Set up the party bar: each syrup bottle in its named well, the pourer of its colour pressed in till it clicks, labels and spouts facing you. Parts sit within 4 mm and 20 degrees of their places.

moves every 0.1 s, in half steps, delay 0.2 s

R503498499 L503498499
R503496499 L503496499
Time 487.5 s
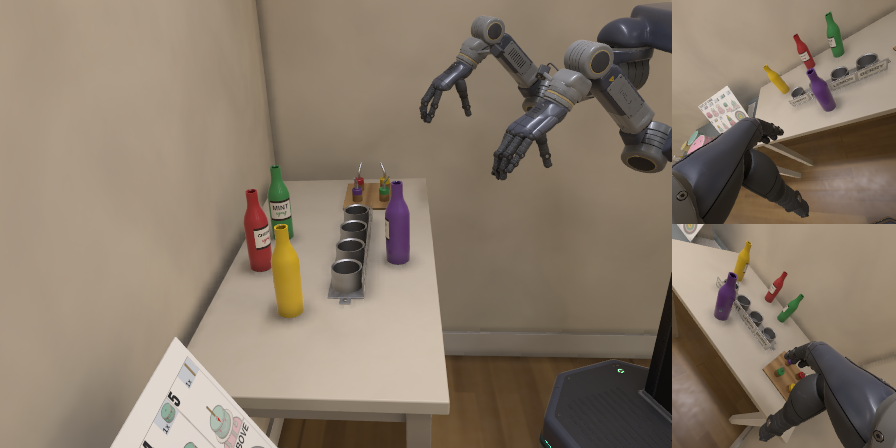C526 R569603615500600500403500474096t515488623i521606624m504606625r487607622l472604602e644605647 L590606520500600500597500526096t515512623i521394624m504394625r487393622l472396602e667608543

R504488497e500490500 L504488497e500490500
R504478497e500480500 L504478497e500478500
R504468497e501470498 L504468497e500468500
R503458499e500462500 L503460499e500462500
R503450499e497454501 L503452499e497454501
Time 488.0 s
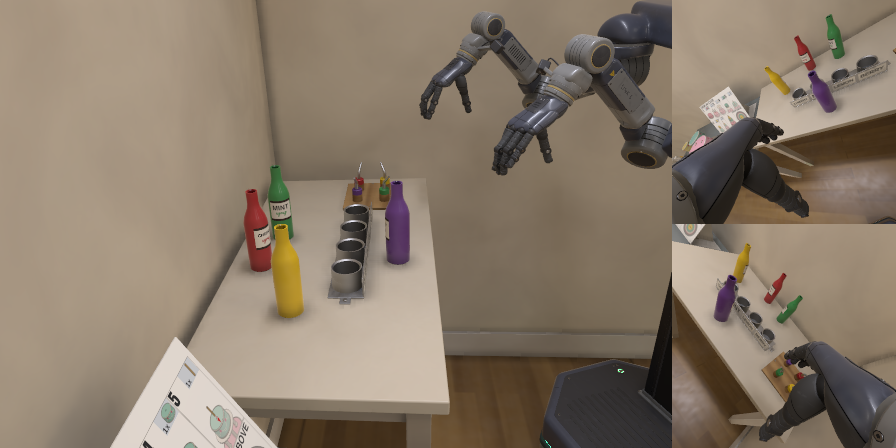C526 R569600615500600500403500474096t515488623i521606624m504606625r487607622l472604602e644602647 L590602520500600500597500526096t515512623i521394624m504394625r487393622l472396602e667606543

R503446499e495452502 L503448499e495452502
R503452499e497456501 L501452498e497456501
R503458499e500460500 L502458496e500460500
R504458497e500460500 L504460497e500460500
R504460497e500462500 L503462499e501462498
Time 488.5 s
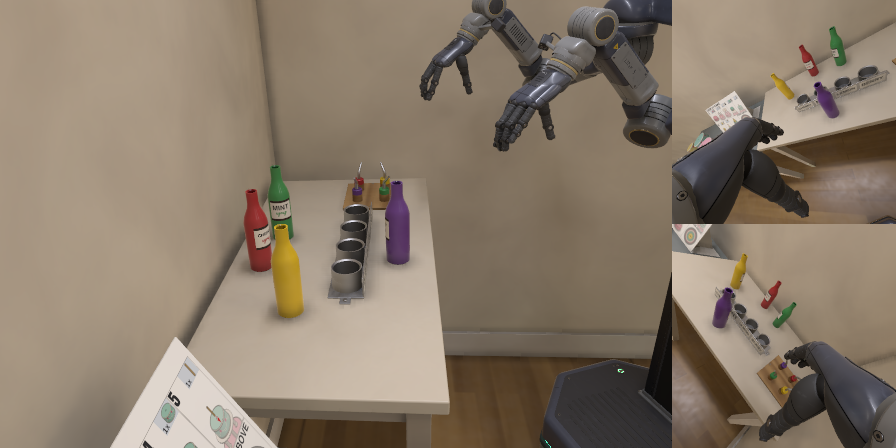C526 R569587616500600500403500474096t515488623i521606624m504606625r487607622l472604602e643590648 L589590520500600500597500526096t515512623i521394624m504394625r487393622l472396602e666593543

R503458499e500460500 L503460499e500460500
R503460499e500462500 L503460499e500462500
R503460499e500464500 L504462497e500462500
R504462497e501464498 L504464497e501464498
R502460496e501460498 L503460499e501460498
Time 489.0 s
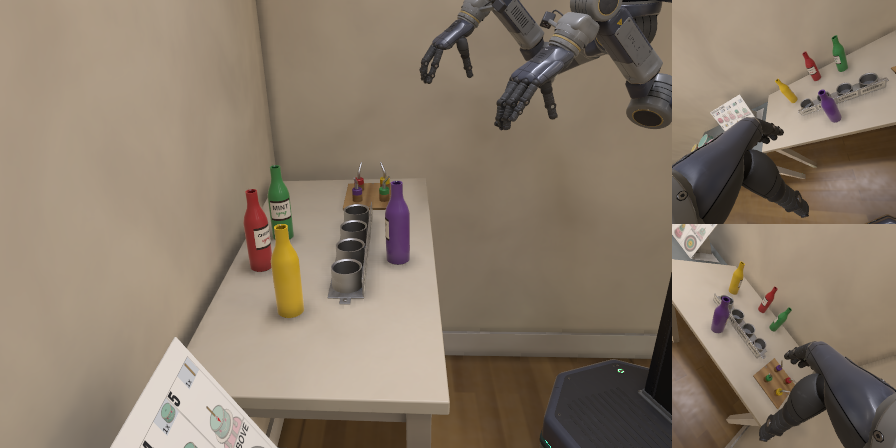C526 R569576616500600500403500474096t515488623i521606624m504606625r487607622l472604602e643579648 L590579520500600500597500526096t515512623i521394624m504394625r487393622l472396602e666583543

R502454496e500456500 L503454499e500454500
R503452499e500456500 L504454497e499454502
R503456499e500458500 L504456497e500458500
R503456499e500460500 L503456499e500458500
R504456497e500460500 L503456499e500458500
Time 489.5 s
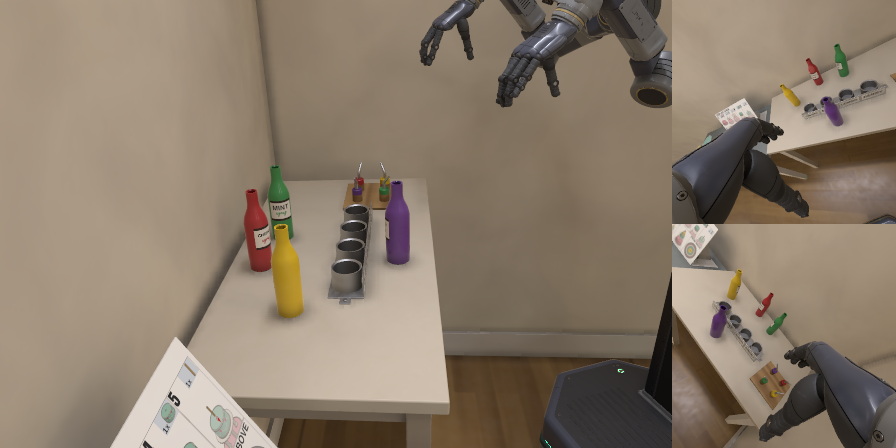C526 R569564615500600500403500474096t515488623i521606624m504606625r487607622l472604602e643568648 L590567520500600500597500526096t515512623i521394624m504394625r487393622l472396602e666571543

R504458497e500460500 L504460497e500460500
R504460497e500462500 L504460497e500462500
R503460499e500462500 L504460497e500462500
R503462499e503464499 L503462499e501462498
R504468497e506468496 L503470499e505466498
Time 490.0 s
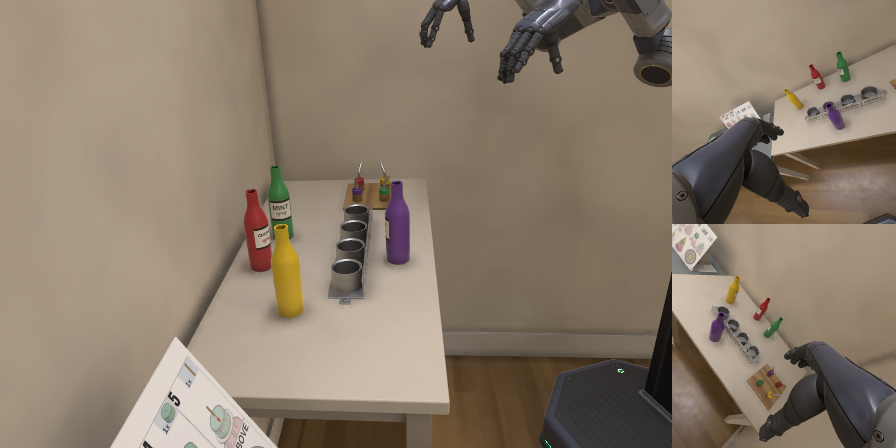C526 R569553615500600500403500474096t515488623i521606624m504606625r487607622l472604602e643557648 L590556520500600500597500526096t515512623i521394624m504394625r487393622l472396602e666560543

R504478497e505478498 L504480497e505478498
L504490497
hold
hold
hold
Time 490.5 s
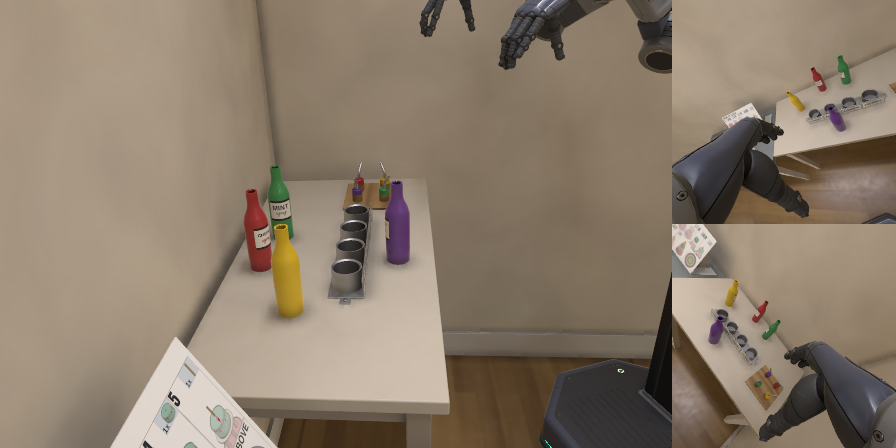C526 R569548615500600500403500474096t515488623i521606624m504606625r487607622l472604602e644550647 L590551520500600500597500526096t515512623i521394624m504394625r487393622l472396602e667553543

hold
hold
B503500498
B510500494
R501498498 B519500489
B527500484
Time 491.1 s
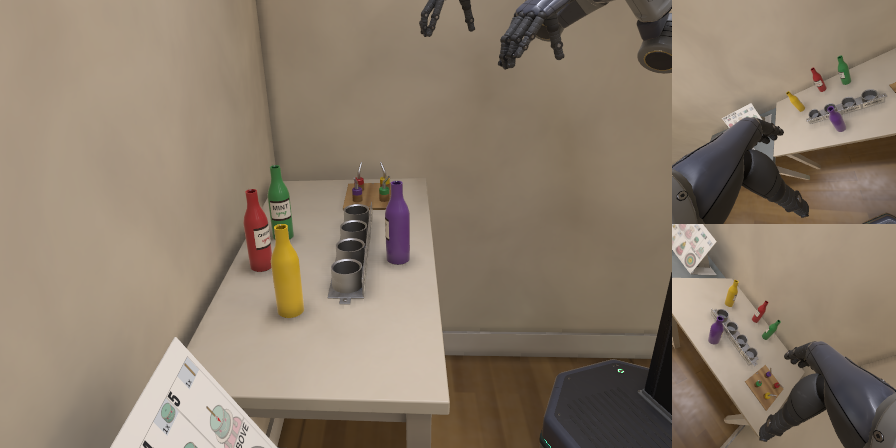C526 R569548616500600500403500474096t515488623i521606624m504606625r487607622l472604602e643550647 L589551520500600500597500526096t515512623i521394624m504394625r487393622l472396602e666553543

B534500479
B541499475
B546499472
B550499469
B554499467
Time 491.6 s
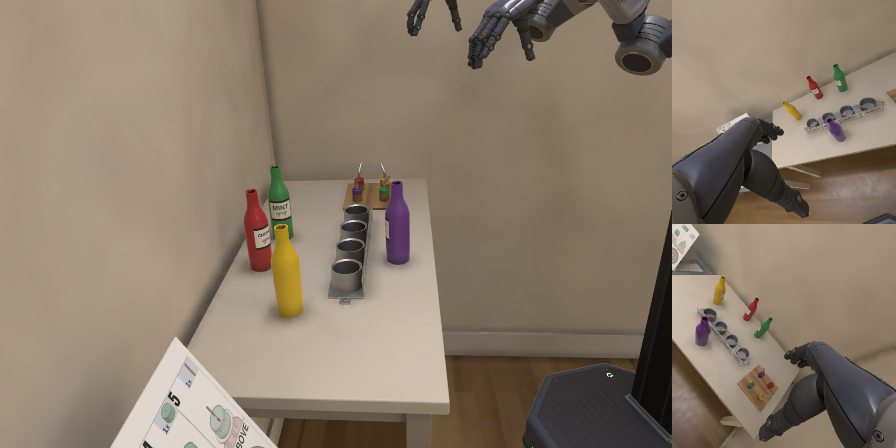C526 R559548620500600500402500481096t515488623i521606624m504606625r487607622l472604602e636550647 L573551523500600500598500519096t515512623i521394624m504394625r487393622l472396602e652553541

B556499466
B557499465
B556499465
B555499466
B552499468
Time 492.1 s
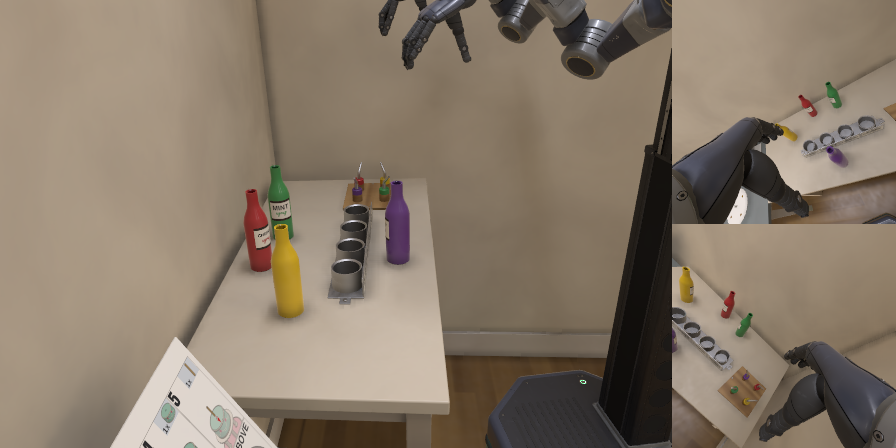C526 R542548630500600500400500494096t515488623i521606624m504606625r487607622l472604602e621550647 L543551533500600500600500507096t515512623i521394624m504394625r487393622l472396602e624553540

B548499471
B543499474
B537499478
B530500482
B522500486
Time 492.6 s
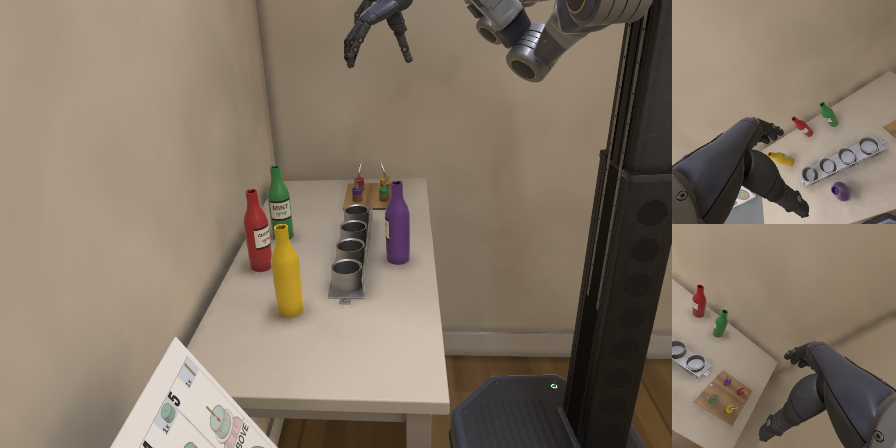C526 R527548642500600500400500505096t515488623i521606624m504606625r487607622l472604602e608550649 L517551545500600500600500495096t515512623i521394624m504394625r487393622l472396602e598553543

B514500491
B506500496
hold
hold
hold
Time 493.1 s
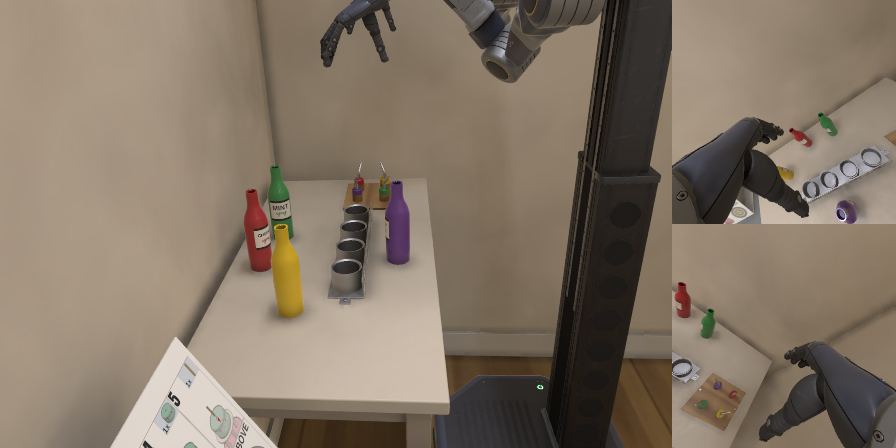C526 R521548647500600500400500510096t515488623i521606624m504606625r487607622l472604602e603550651 L507551550500600500600500490096t515512623i521394624m504394625r487393622l472396602e588553545

hold
hold
R492506489t500507501i500493501m500492500r500493500l500495503 L494506490500496500500t500493501i500507501m500508500r500508500l500505503
R486514479t500512501i500488501m500488500r500488500l500491505 L492514480500492500500t500489501i500512501m500512500r500512500l500509505
R469526463t500512501i500487501m500488500r500488500l501491504 L481528466500484500500t500487501i500513501m500512500r500512500l500509504
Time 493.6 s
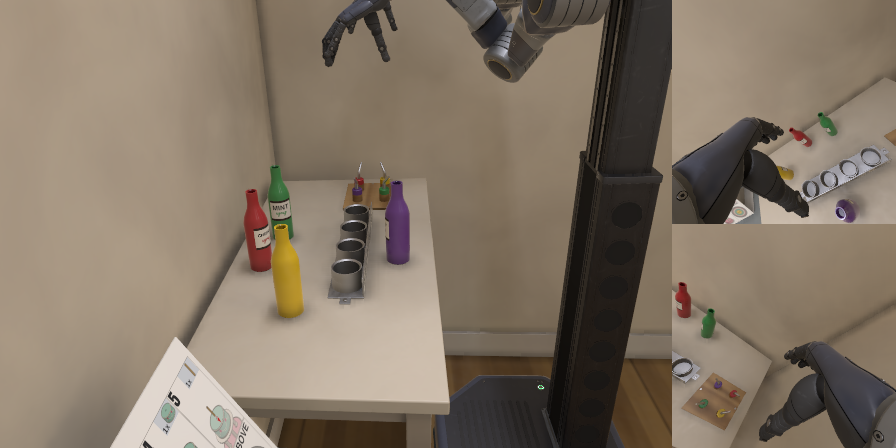C526 R522548647500600500400500510096t515488623i521606624m504606625r487607622l472604602e603550651 L508551550500600500600500490096t515512623i521394624m504394625r487393622l472396602e588553545

R452540447t500512500i500489500m500488500r500488500l501490504 L468542453502476501500t500488500i500511500m500512500r500512500l501510504
R440550437t500512500i500489500m500488500r500488500l500492503 L458554441502472501500t500488500i500511500m500512500r500512500l501508503
R434554431t500512500i500490500m500488500r500488500l500486502 L453560437500468500500t500488500i500510500m500512500r500512500l500513502
R434556431t500512500i500489500m500488500r500488500l500487500e453518486 L452562436500466500500t500488500i500511500m500512500r500512500l500513501
R435556432t500511500i500490500m500490500r500490500l500490499 L452562434500466500500t500489500i500510500m500510500r500510500l500510499
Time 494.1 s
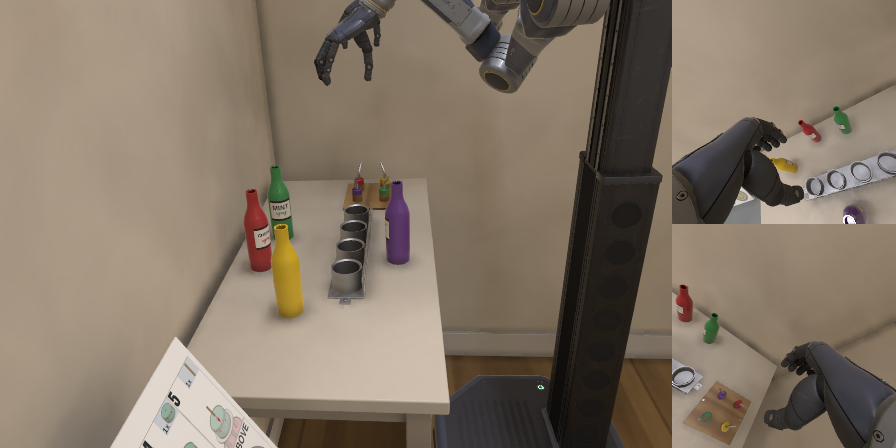C526 R513555638500600500400500510069t515504624i521588626m504589625r488590622l473592608e595554649 L502558543500600500600500505069t515496624i521412626m504411625r488410622l472408608e585559541

R435556432t501511499i500494499m500497499r500495500l500497500 L454560435499466502500t500489498i500506499m500503499r500505500l500504499e478520482
R436556430t500499500i500497500m500497500r500497500l500498500 L456560436499466502500t500501500i500503500m500503500r500503500e477516484
R436554430t500504499i500495499m500497499l500499500 L454562435500466500500t500496499i500505499l500501500
R434554431t501522494i500486497m500492498 L452562434500466500500t502479495i500514498m500508499
R434556431502502501500t500506499i500497500m500499500 L452562434499468502500t500494499i500504499m500502499
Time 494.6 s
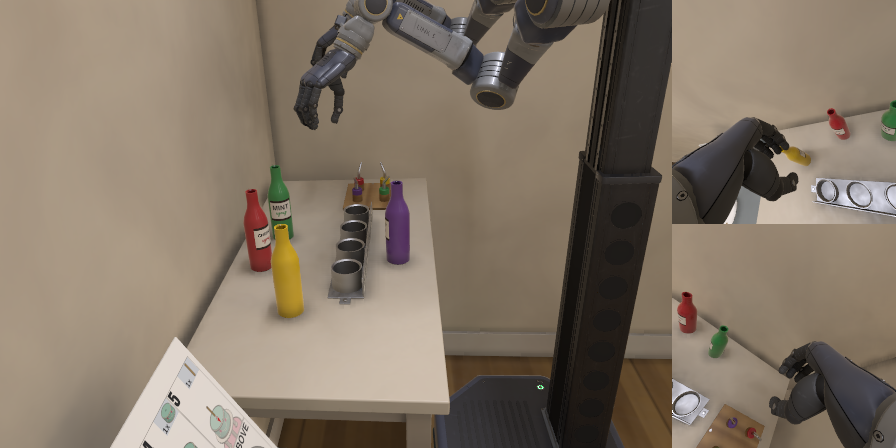C526 R492573618501600500400501510038t516522624i521574625m504575625r488575622l473576609e581559644 L487577524500600500592500539037t515478624i521426625m504425625r488426622l473424609e578565536

R435556432t500493501i500505501m500502501e440506468 L452562434499468502500t499507502i500495501m500499500
R435556432e441504466 L454560435500466500500t499513503
R435554432499500502500e442504460 L455558438500466500500
R435554432t500497501e441502453 L457554443499470502500
R435554432i500501500e440498450 L463548448499474502500
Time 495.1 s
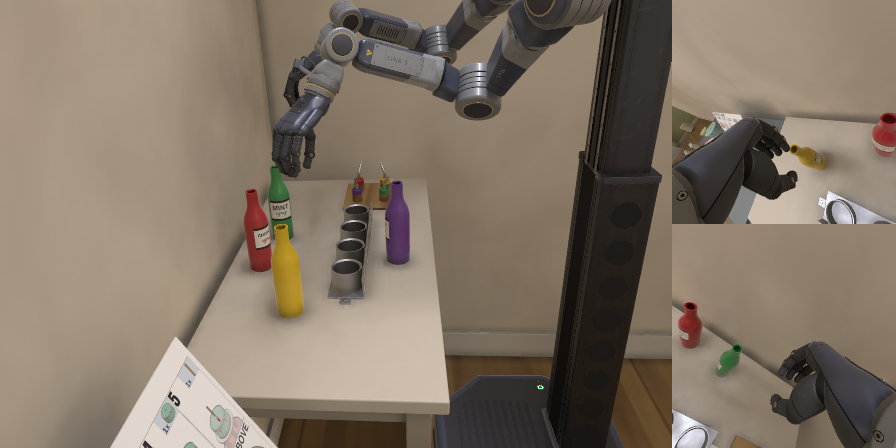C526 R474589600501600500401501511033t515523624i521571625m504573625r488573622l472575609e564562635 L473595506501600500575499566033t515477624i521429625m504428625r488427622l473425609e567568531

R440552437 L477534462499482502500
R447544445 L487518476500488500500
R461530461 L496506489
R477516475
R491504491
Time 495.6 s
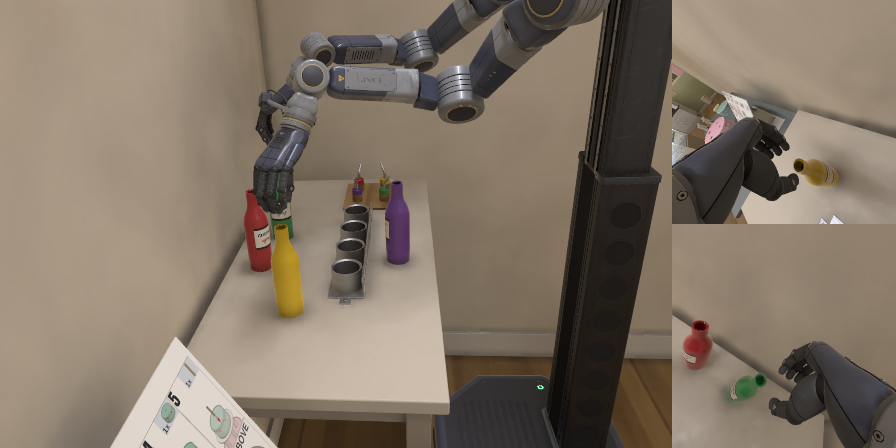C526 R457604583501600500401501510037t515520624i521573625m504573625r488573622l472575609e550561621 L464606494501600500559500580036t515479624i521428625m504428625r488427622l473425609e558568527

hold
R502498501
L501500498
hold
hold
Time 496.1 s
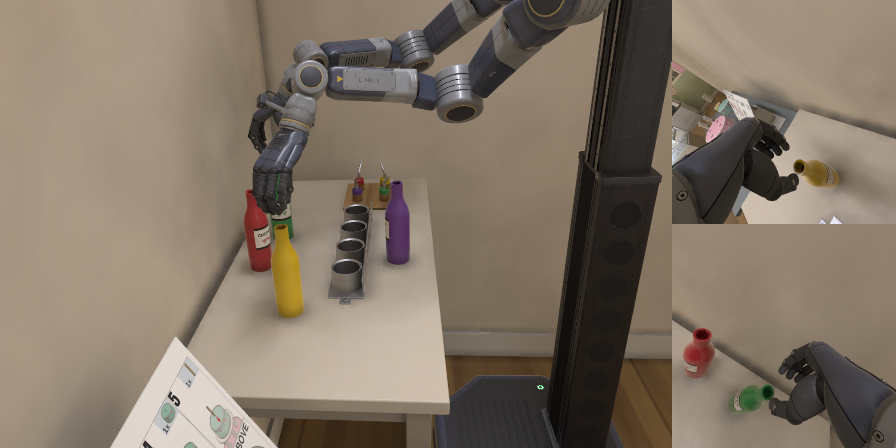C526 R453606580500600500401500511037t515520624i521573625m504573625r488573622l472575609e547561618 L464606494501600500559500581036t515479624i521428625m504428625r488427622l473425609e557568526

R504498496 L504498497
R506496496
L504498497
L504498497
hold
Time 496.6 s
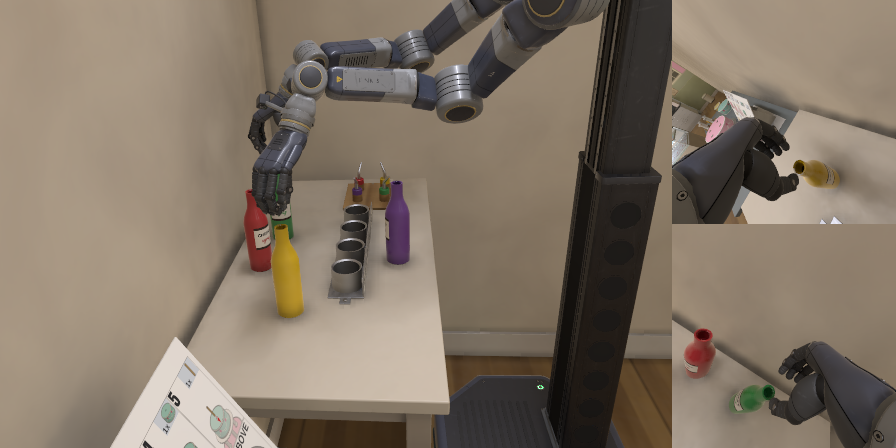C526 R453606579500600500401500511037t515520624i521573625m504573625r488573622l472575609e547561618 L464606494501600500559500581036t515479624i521428625m504428625r488427622l473425609e557568526

hold
R504506497
R503518499
R504534500
R504544500
R504550497e504512491
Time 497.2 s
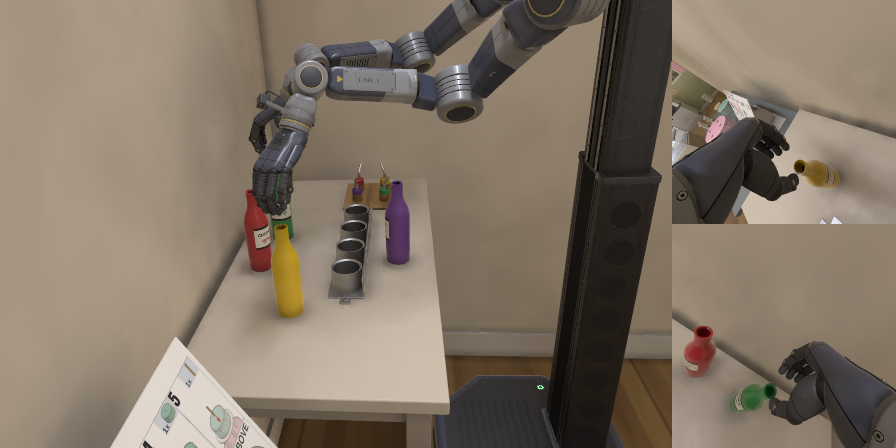C526 R453609580500600500401500511037t515520624i521573625m504573625r488573622l472575609e547562618 L464606494501600500559500581036t515479624i521428625m504428625r488427622l473425609e557568526

R503548499e502508492
R503538499
R503522499
R503508499
hold
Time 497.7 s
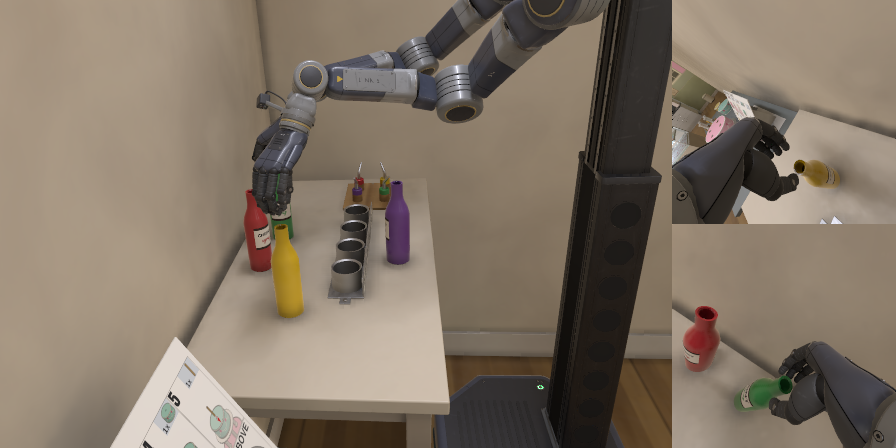C526 R454621580500600500401501510037t515520624i521573625m504573625r488573622l472575609e549565616 L464606494501600500559500581036t515479624i521428625m504428625r488427622l473425609e557568526

hold
Rt500505500i500497500m500496500r500496500l500496500
Rt500508500i500492500m500493500r500495500l500495500
Rt500507499i500497500m500499500r500495500l500495500
Rt500502500i500498500m500498500r500497500
Rt500503500i500496500m500495500r500495500l500495500
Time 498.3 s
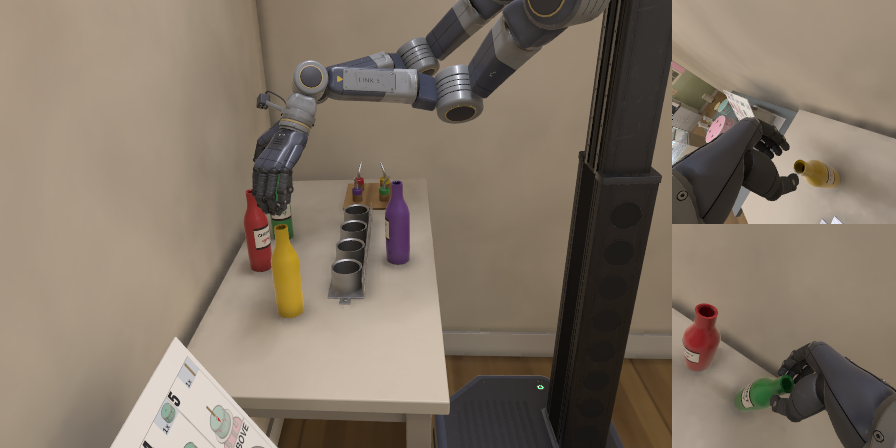C526 R454622580500600500401500511027t515526624i521568625m504568625r488569622l472571609e549566616 L464606494501600500559500581036t515479624i521428625m504428625r488427622l473425609e557568526

Rm500495500
Rt500501500i500498500m500499500r500496500l500496500
Rt500509498i500497499r500497500l500497500
Rt501518494i500493497m500497498
Rt502522493i499489497m500495498
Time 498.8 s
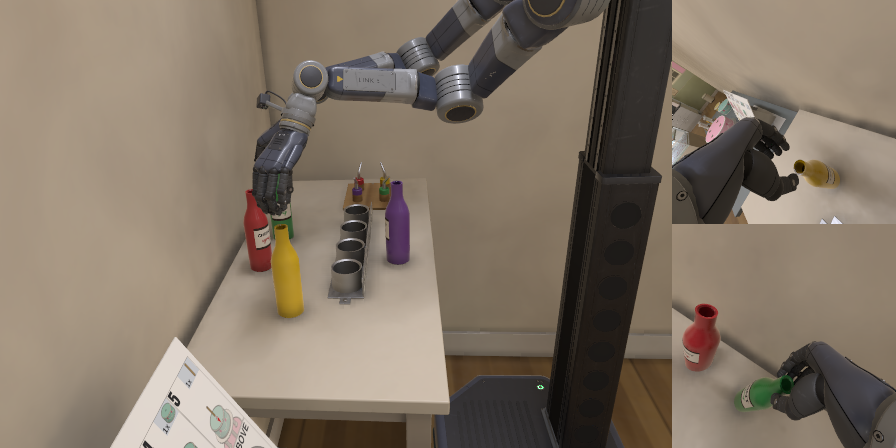C526 R454622580500600500401500511023t515528625i521566626m504566625r488563622l472565609e549566616 L464606494501600500559500581036t515479624i521428625m504428625r488427622l473425609e557568526

Rm500494498
R504486497i499487497m501492498r500499500l500499500
R504472497502500501500i500486496
R504448497m501492497
R508430493500496500500
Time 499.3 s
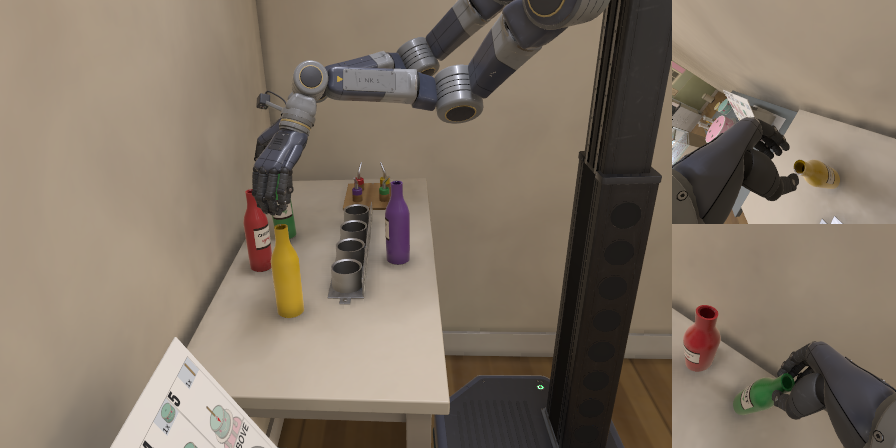C526 R454620580500600500401500510019t516532624i521566626m504566625r488561622l472563609e549566616 L464606494501600500559500581036t515479624i521428625m504428625r488427622l473425609e557568526

R517434484500488500500
R528450476500480500500e502486519
R536470469500474500500e508492520
R544486461500468500500
R548496457500466500500
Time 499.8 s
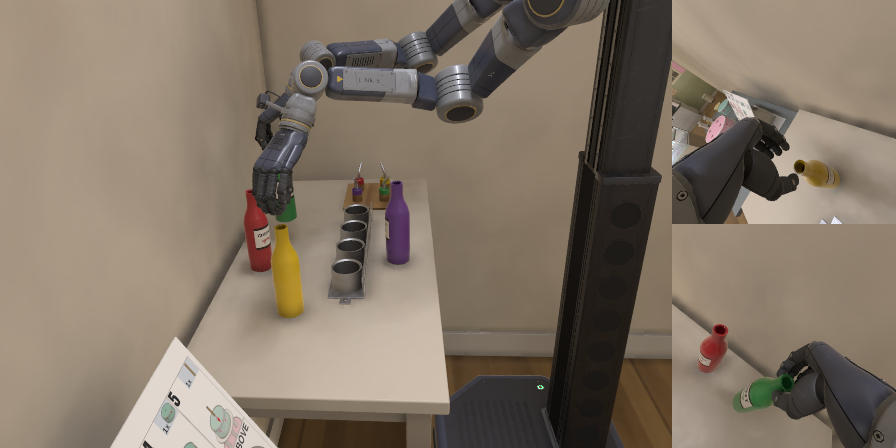C526 R458605576499600500400499500019t516531624i522566626m504566625r488561622l472563609e549563620 L464606494501600500559500581036t515479624i521428625m504428625r488427622l473425609e557568526

R549500455500464500500
R549500455501464498500
R549498455501464498500
R546498456500464500500e509500509
R546500456500464500500e506498510
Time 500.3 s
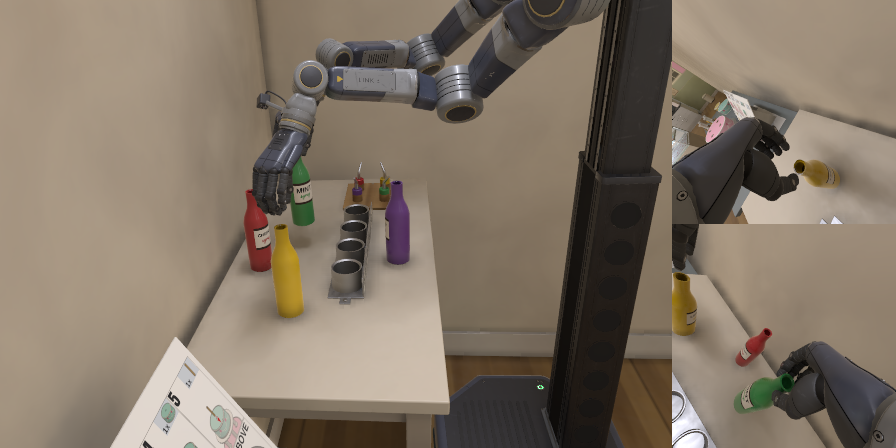C526 R471605565500600501406500467019t516531624i522566626m504566625r488561622l472563609e554565623 L464606494501600500559500581036t515479624i521428625m504428625r488427622l473425609e557568526

R548498457500464500500e504498506
R548498457500464500500e503498504
R548498457498464499500
R549498455499464497500
R549500455501464498500
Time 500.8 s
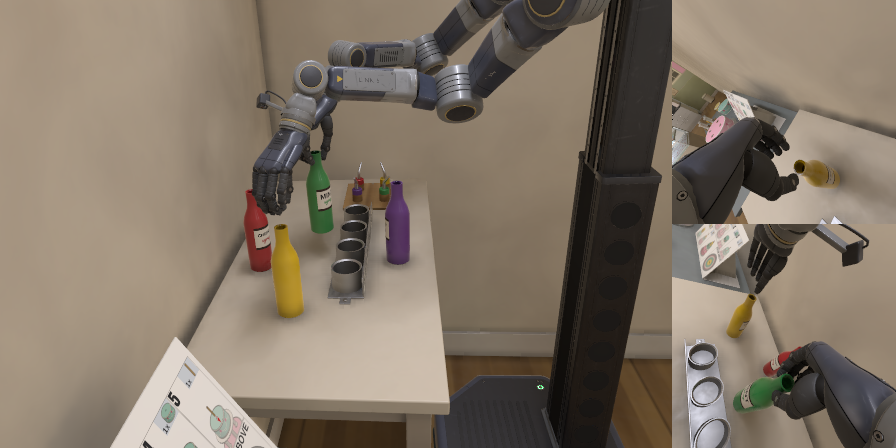C526 R483605553499600501422500437019t516531624i522566626m504566625r488561622l472563609e557565625 L464606494501600500559500581036t515479624i521428625m504428625r488427622l473425609e557568526

R548500457500464500500
R544498461500468500500
R537498465500472500500
R529498474500480500500
R519498485500488500500
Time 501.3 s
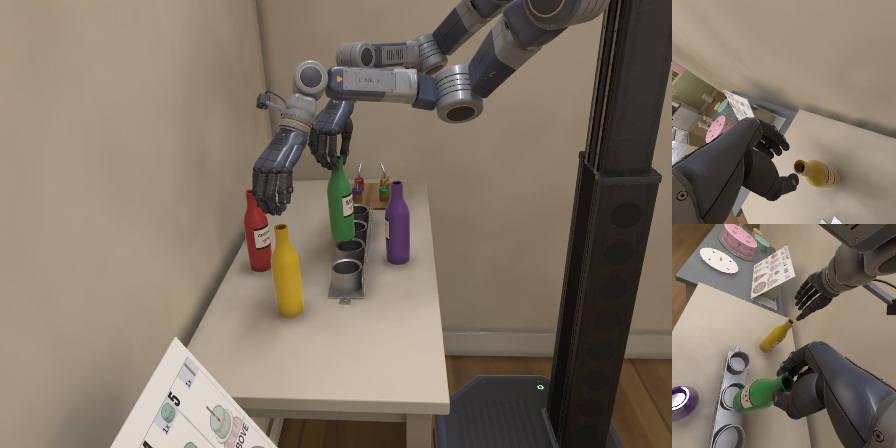C526 R495605542499600501446500416019t516531624i522566626m504566625r488561622l472563609e556565625 L464606494501600500559500581036t515479624i521428625m504428625r488427622l473425609e557568526

R511500492
Re493494501
hold
hold
R502502501498496499500 L503506499
